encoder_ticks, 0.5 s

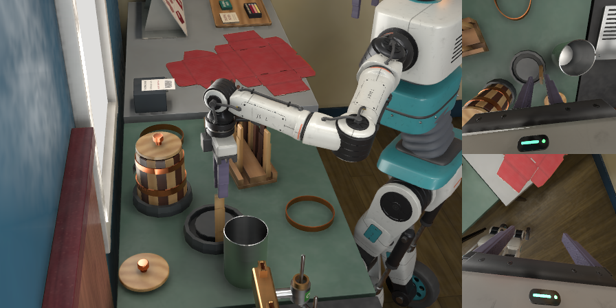R joints -17 130 24 114 -54 77 -145, 381 -318 321, 0 0 -100, 0 -100 0, 128. L joints 110 112 -101 96 84 -98 -143, 244 633 192, 0 0 -100, -79 61 0, 30. Torso joints 380. Base. Camera -516 1555 1130, 51 -64 -57, -78 -62 0
1851,3532,2323,3346,1437,2922,394,128,3301,3317,899,3145,2999,929,425,30,380,0,0,2048

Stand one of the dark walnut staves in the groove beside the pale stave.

1851,3532,2323,3346,1437,2921,394,128,3334,3264,870,3340,3044,904,1023,30,380,0,0,2048
